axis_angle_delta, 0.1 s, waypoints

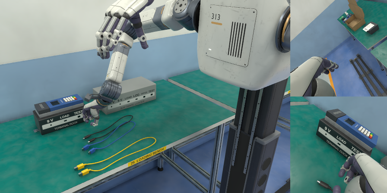R 392 -499 63, 20 5 -98, 23 -97 0, 10, tips 17 29 107, 18 65 108, 6 43 75, -10 41 66, -22 39 60. L 449 -46 526, 0 0 -100, -100 0 0, 96, tips 15 12 123, 21 -106 124, 4 -106 125, -13 -107 122, -28 -104 102. Base. Camera 742 472 677, -51 -75 -43, -82 57 -1

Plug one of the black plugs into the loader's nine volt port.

right position: 0.0 0.0 -1.7; rotation: -0.18 0.24 0.95 2.4; gripper: 1.0; thumb: 0.0 0.0 0.0; index: -0.1 0.0 -0.1; middle: 0.0 0.0 -0.1; little: 0.0 0.0 0.0
left position: 0.0 0.0 -0.1
base: 0.0 0.0 0.0
